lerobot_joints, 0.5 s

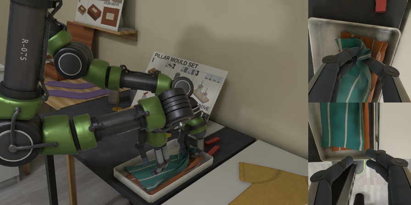R joints 21 -20 121 46 -112 75, 329 -220 903, 9 9 -99, 10 -99 -8, 24, tips 0 -21 145, 12 20 147, -12 20 146. L joints -40 30 54 21 -57 128, 539 -172 845, 10 15 -98, 13 -98 -13, 0, tips 0 9 147, 12 -6 148, -12 -5 148. Torso joints 714. Base. Camera -129 -767 1394, 59 71 -39, 78 -63 5
{"right_j1.pos": 20.7, "right_j2.pos": -20.0, "right_j3.pos": 120.9, "right_j4.pos": 45.7, "right_j5.pos": -112.1, "right_j6.pos": 75.2, "right_grip.pos": 19, "right_thumb_x.pos": 0.0, "right_thumb_y.pos": -21.2, "right_thumb_z.pos": 145.3, "right_index_x.pos": 11.5, "right_index_y.pos": 19.7, "right_index_z.pos": 146.9, "right_middle_x.pos": -11.5, "right_middle_y.pos": 19.9, "right_middle_z.pos": 146.2, "left_j1.pos": -39.8, "left_j2.pos": 29.6, "left_j3.pos": 54.3, "left_j4.pos": 20.7, "left_j5.pos": -57.1, "left_j6.pos": 127.6, "left_grip.pos": 0, "left_thumb_x.pos": 0.0, "left_thumb_y.pos": 8.6, "left_thumb_z.pos": 146.6, "left_index_x.pos": 11.5, "left_index_y.pos": -5.8, "left_index_z.pos": 147.5, "left_middle_x.pos": -11.5, "left_middle_y.pos": -5.1, "left_middle_z.pos": 148.1, "t1.pos": 714.4, "forward.pos": 0.0, "left.pos": 0.0, "turn_left.pos": 0.0}

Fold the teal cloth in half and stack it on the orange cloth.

{"right_j1.pos": 20.7, "right_j2.pos": -20.0, "right_j3.pos": 120.9, "right_j4.pos": 45.7, "right_j5.pos": -112.1, "right_j6.pos": 75.1, "right_grip.pos": 19, "right_thumb_x.pos": 0.0, "right_thumb_y.pos": -21.8, "right_thumb_z.pos": 145.1, "right_index_x.pos": 11.5, "right_index_y.pos": 19.6, "right_index_z.pos": 147.0, "right_middle_x.pos": -11.5, "right_middle_y.pos": 20.0, "right_middle_z.pos": 146.2, "left_j1.pos": -39.9, "left_j2.pos": 31.6, "left_j3.pos": 50.0, "left_j4.pos": 21.8, "left_j5.pos": -55.8, "left_j6.pos": 125.9, "left_grip.pos": 15, "left_thumb_x.pos": 0.0, "left_thumb_y.pos": 18.8, "left_thumb_z.pos": 144.9, "left_index_x.pos": 11.5, "left_index_y.pos": -16.8, "left_index_z.pos": 146.7, "left_middle_x.pos": -11.5, "left_middle_y.pos": -17.2, "left_middle_z.pos": 146.2, "t1.pos": 714.4, "forward.pos": 0.0, "left.pos": -0.2, "turn_left.pos": 0.0}
